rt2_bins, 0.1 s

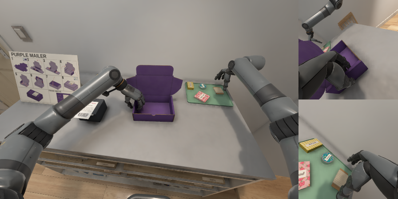R 759 -434 929, 1 -1 -100, 100 2 1, 96, tips 17 -10 123, 29 103 124, 6 104 125, -18 104 121. L 547 107 901, 0 0 -100, 8 100 0, 26, tips 17 -25 124, 25 -68 125, 6 -68 125, -14 -68 121. Base. Camera 131 4 1385, 70 4 -71, 5 -100 0

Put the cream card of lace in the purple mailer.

0 128 128 128 128 128 128 0 128 128 128 128 128 128 128 128 128 128 128 128 127 128 136 128 128 128 149 128 128 128 128 128 128 128 128 128 128 128 128 128 128 128
